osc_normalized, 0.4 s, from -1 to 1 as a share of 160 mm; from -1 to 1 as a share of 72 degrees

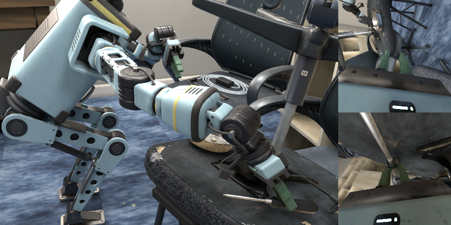R 434 -924 675, 45 -41 -80, 17 91 -37, 22. L 417 -192 724, 4 -87 -50, -2 50 -87, 26. Camera -22 -1484 1227, 27 86 -44, 96 -29 1

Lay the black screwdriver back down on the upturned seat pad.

[0.012, -0.008, -0.024, -0.003, 0.003, 0.003, 1.00, 0.000, 0.000, 0.000, 0.000, 0.000, 0.000, 0.52]
